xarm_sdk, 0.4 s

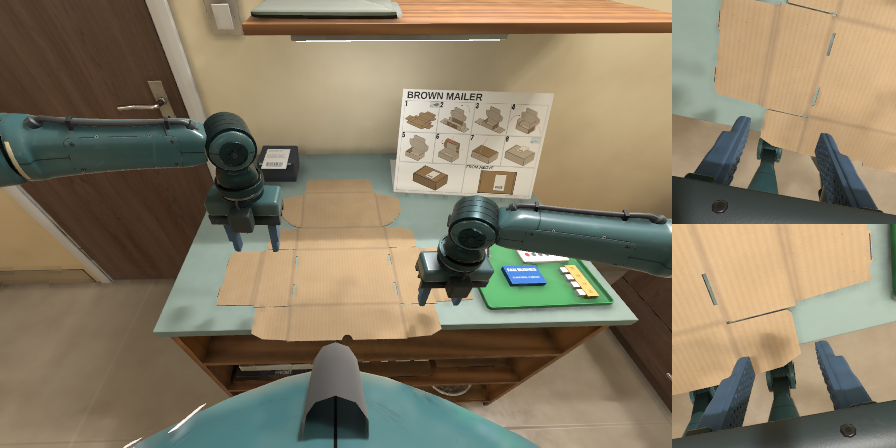R 394 -201 74, 0 -2 -100, 1 -100 2, 55. L 453 147 168, 1 2 -100, 1 -100 -2, 58. Base. Head 0 45. Camera 111 0 563, 71 0 -71, 0 -100 0
right.set_servo_cartesian([394.4, -201.0, 74.3, 178.7, -0.3, 0.4])
right.set_gripper_position(424)
left.set_servo_cartesian([453.4, 146.6, 168.3, -178.6, -0.5, 0.5])
left.set_gripper_position(450)
base.move(0.0, 0.0, 0.0)
head.move(-0.1, 45.0)

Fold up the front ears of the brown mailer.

right.set_servo_cartesian([394.3, -201.1, 50.0, 178.8, -0.4, 0.4])
left.set_servo_cartesian([397.3, 153.6, 82.0, -178.1, -0.5, 0.5])
left.set_gripper_position(427)
base.move(0.0, 0.1, 0.0)
head.move(-0.2, 45.0)
